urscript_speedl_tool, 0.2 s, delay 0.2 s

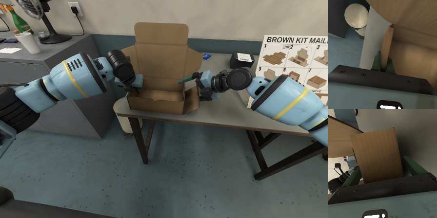R 112 343 436, -67 59 45, 62 78 -10, 109. L -138 383 486, 7 89 44, 99 0 -15, 9. Base. Head 8 47. Camera 1215, 0 73 68, 100 0 0

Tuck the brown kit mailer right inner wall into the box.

speedl(in_tool([-0.008, -0.015, -0.015, 0.11, -0.03, 0.00]), a=5) # right
rq_move(1) # right
speedl(in_tool([0.000, 0.000, 0.000, 0.00, 0.00, 0.00]), a=5) # left
rq_move(255) # left
set_base([0.000, 0.000, 0.00])
set_head([0.00, 0.00])
